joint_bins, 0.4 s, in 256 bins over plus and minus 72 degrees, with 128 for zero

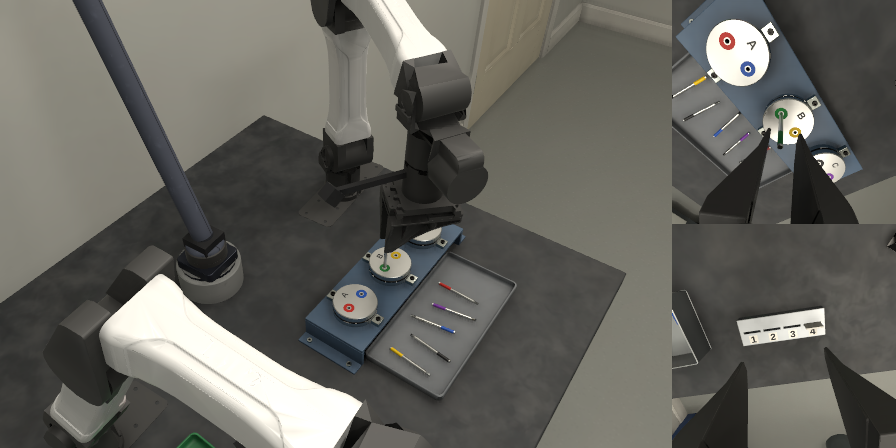R joints 0 28 71 84 89 0, 399 -294 118, -4 2 -100, 0 100 2, 75. L joints 34 -3 109 74 90 75, 241 127 113, -1 0 -100, -66 75 0, 26. Camera 529 -473 780, -38 61 -69, 85 53 0

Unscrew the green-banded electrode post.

128 128 128 128 128 128 255 135 139 115 129 128 51 88
